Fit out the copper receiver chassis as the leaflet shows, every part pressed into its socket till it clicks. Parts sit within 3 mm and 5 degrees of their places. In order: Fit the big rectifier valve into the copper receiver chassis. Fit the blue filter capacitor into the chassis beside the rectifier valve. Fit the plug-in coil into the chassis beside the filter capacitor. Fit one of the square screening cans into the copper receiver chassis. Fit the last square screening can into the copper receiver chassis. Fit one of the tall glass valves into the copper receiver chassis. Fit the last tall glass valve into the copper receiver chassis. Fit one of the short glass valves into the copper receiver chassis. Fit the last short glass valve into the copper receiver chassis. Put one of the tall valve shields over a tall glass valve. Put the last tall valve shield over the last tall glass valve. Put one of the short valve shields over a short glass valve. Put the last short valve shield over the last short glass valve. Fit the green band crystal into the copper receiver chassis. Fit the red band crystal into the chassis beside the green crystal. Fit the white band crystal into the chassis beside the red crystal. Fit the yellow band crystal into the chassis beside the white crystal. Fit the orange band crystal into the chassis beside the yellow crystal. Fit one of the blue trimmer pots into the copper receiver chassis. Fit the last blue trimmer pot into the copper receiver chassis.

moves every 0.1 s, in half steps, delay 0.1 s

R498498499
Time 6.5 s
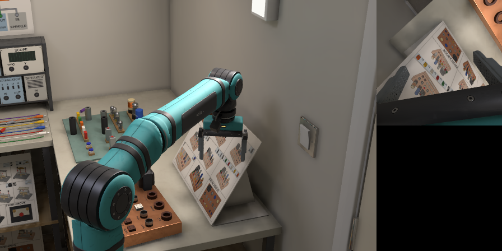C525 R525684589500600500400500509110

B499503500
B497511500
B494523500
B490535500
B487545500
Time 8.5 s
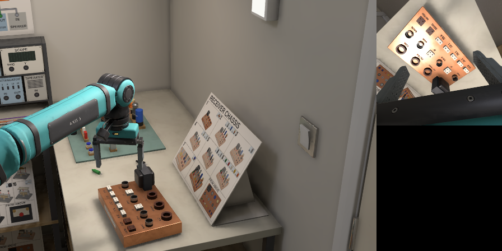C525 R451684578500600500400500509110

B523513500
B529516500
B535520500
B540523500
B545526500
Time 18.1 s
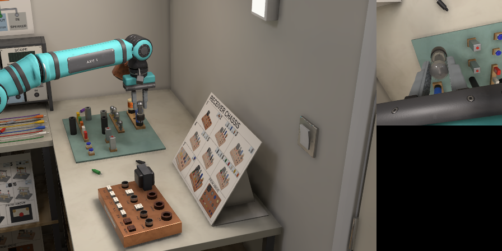C525 R455690692500600501407500463028

R524490354498498499500
R526490354500498500500
R526490354500498500500
R526490354500498500500
R526490354
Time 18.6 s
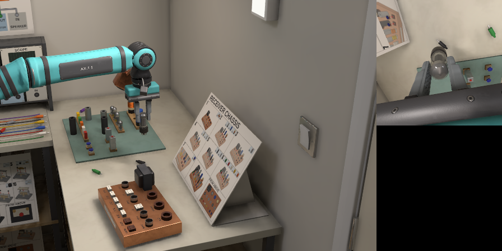C525 R461688663500600501408500461028

R526490354498498499500
R526490352
R526490352498498499500
R526490352
R524490354498498501500
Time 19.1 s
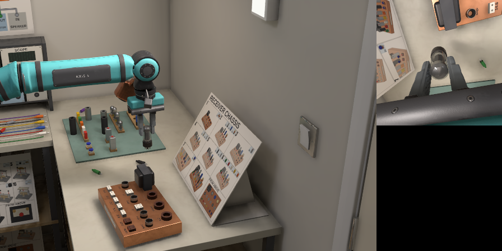C525 R466687633500600501408500460028

R525496356
R526510358498498501500
R523534370
R518568394499498498500
R511586428
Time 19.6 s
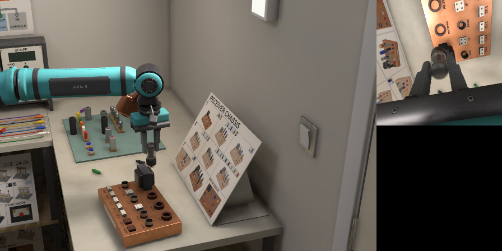C525 R471691606500600501409500459028

R506584458
R503562482
R500534492
hold
hold
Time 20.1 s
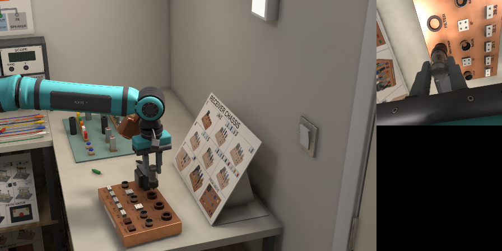C525 R472704601500600500409500458028

R498498499
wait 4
R494498502
R491498505
R490498507
R492500507
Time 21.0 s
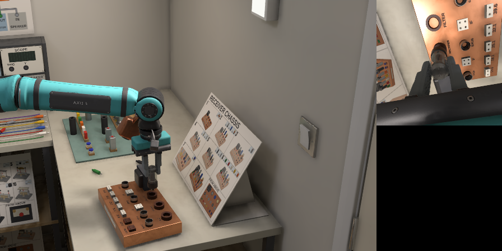C525 R472704602500600500409500458028

R495504504
R496510501
R498512499
R498512499
R498512499
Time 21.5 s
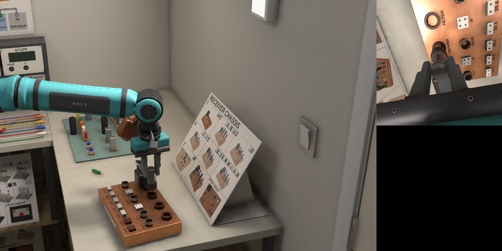C525 R471706603500600500409500458028

R498512499
R498512499
R498510499
R498510499
R498510499
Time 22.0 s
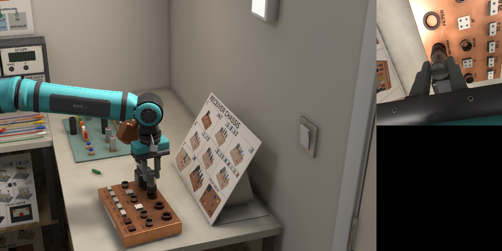C525 R471709603500600500409500458028

R498512499
R498516499
R498518499
R498520499
R499522498
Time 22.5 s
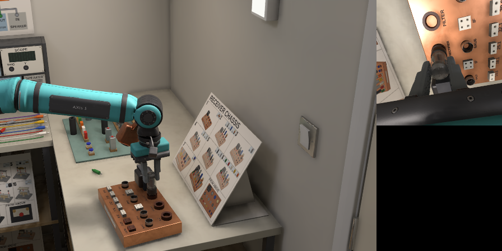C525 R471710603501600500409501458028

R499526498
R499528498
R498498499500500500500
hold
hold
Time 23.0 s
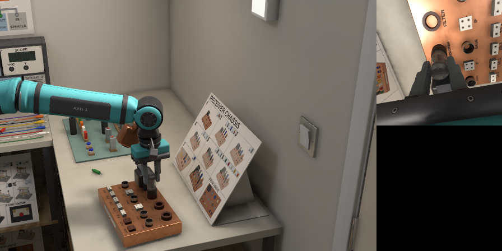C525 R471711603500600500409500458028

hold
hold
hold
R498498499500500500518
hold
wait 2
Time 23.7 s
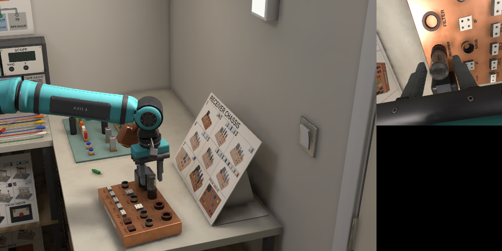C525 R471712603500600500409500458046

R498494499
R496482501
R496466507
R491460538
R487462573
R480472606500502500500
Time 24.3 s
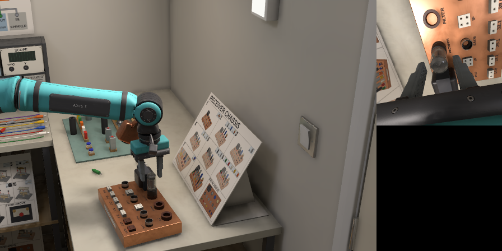C525 R470707606500600500409500458046

R477482624
R476490633
R475496635502502501500
R475498637
R475498637502502501500
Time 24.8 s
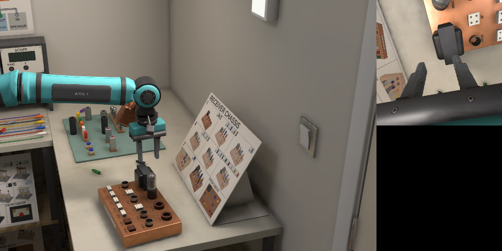C525 R466704632500600500409500460046

R475498637502502499500
R475496637
R475496637502502499500
R475498637502504499500
R477498637
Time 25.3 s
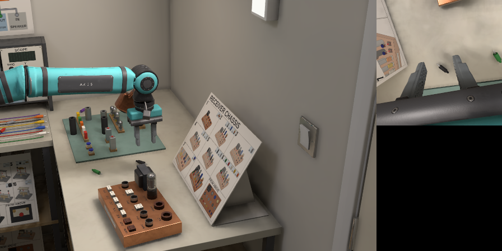C525 R462704660500600500408500461046

R475498637
R475498637502502501500
R476498639
R475498637501502502500
R475498637500502500500
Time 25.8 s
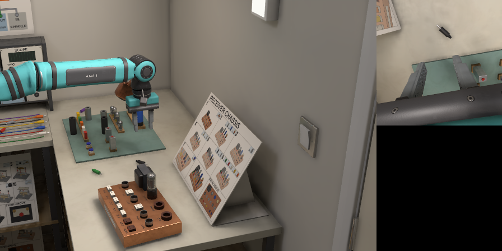C525 R457704688500600500407500463046

R475498637
R475498637502502499500
R475496637502504499500
R477496637
R477498637
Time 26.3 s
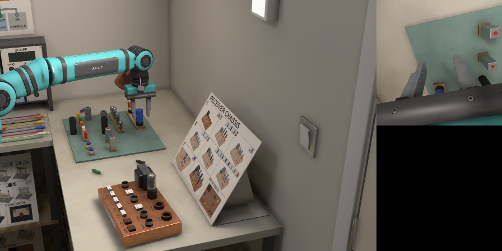C525 R453704717500600499406500465046

R477498637502502499500
R476504633
R477510622502502499500
R481522594
R488528562
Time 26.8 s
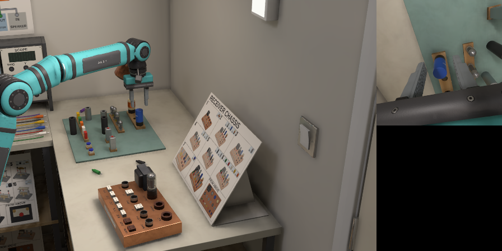C525 R449705744500600499406500466046

R493522531
R495510512
hold
hold
hold
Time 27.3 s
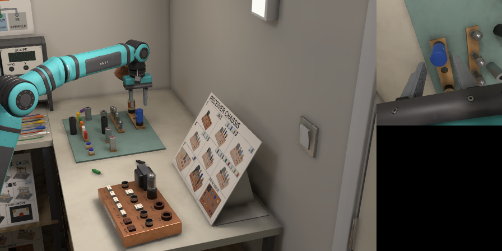C525 R447709750500600500406500466046

R499508498
R499522498
R499538498
R498546499
R498544499
R498536499
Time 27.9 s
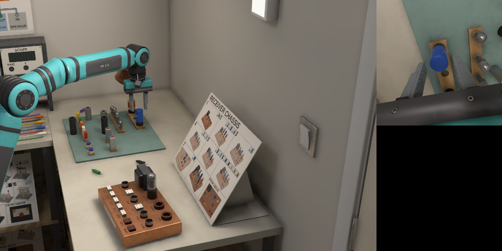C525 R448716750500600500406500466046

R498524499
hold
hold
hold
hold
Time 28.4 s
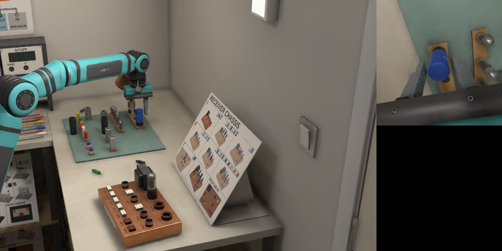C525 R448720750500600500406500466046

R497496497500500500460
R497496497500500500460
R498496499500500500460
R499496498500500500469
hold
hold
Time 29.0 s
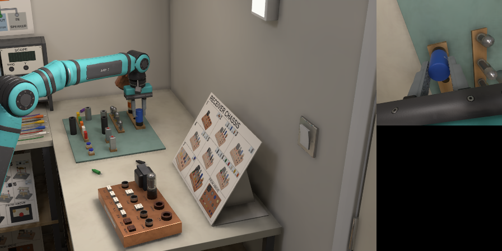C525 R448720750500600500406500466030

R498486499
R499470496
R506454477
R518446444
R533452408
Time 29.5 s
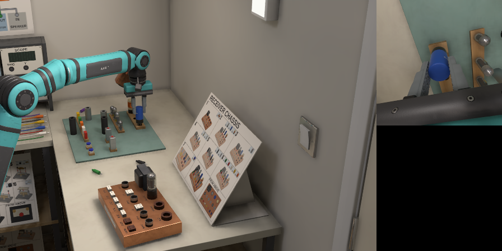C525 R449715747500600500406500466030

R541464383500498500500
R548474370
R549482366
R550484363500498500500
R550486363
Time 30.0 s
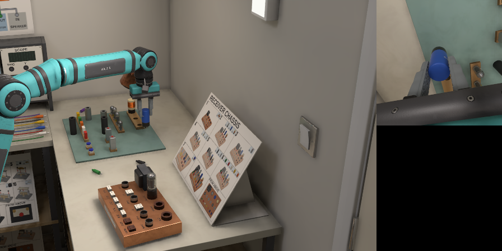C525 R458710722500600500406500465030

R550486361
R550488363
R550486361498498499500
R550486363
R550486361
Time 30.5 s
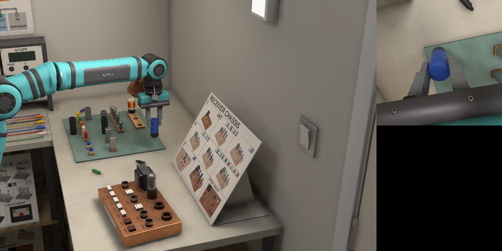C525 R469708694500600501407500464030

R548486362500498500500
R550488361
R550488363
R550486363498498499500
R550486363498498499500
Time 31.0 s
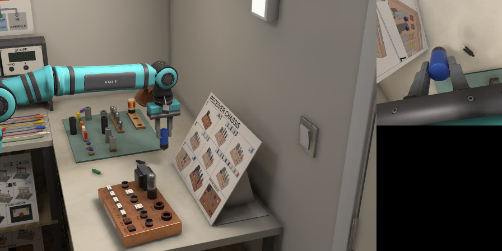C525 R480706667500600501407500463030

R550486363
R550486363
R550486363499498498500
R550486363
R547486360
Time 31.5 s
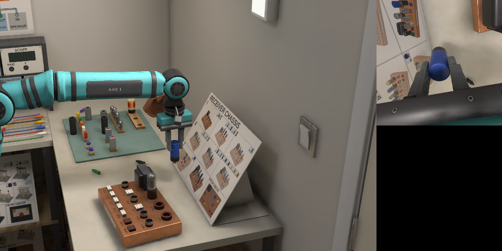C525 R490703639500600501408500461030

R541488360498498501500
R524488359
R500488358498498501500
R470488363
R442490371499498498500
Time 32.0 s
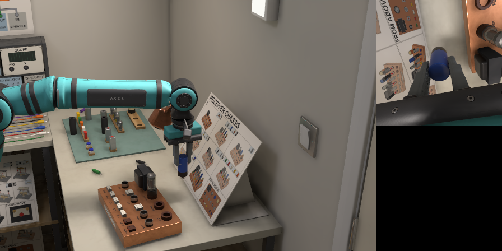C525 R494702610500600501408500460030

R422494382
R413504393498498501500
R421516413498498501500
R444530440
R467532466
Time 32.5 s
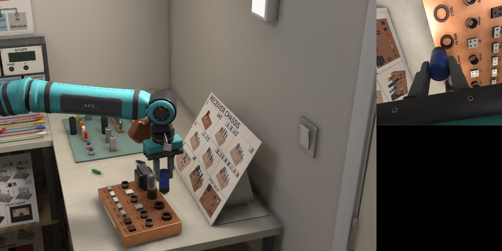C525 R479704590500600500409501459030

hold
hold
hold
hold
R498498499
R498502499
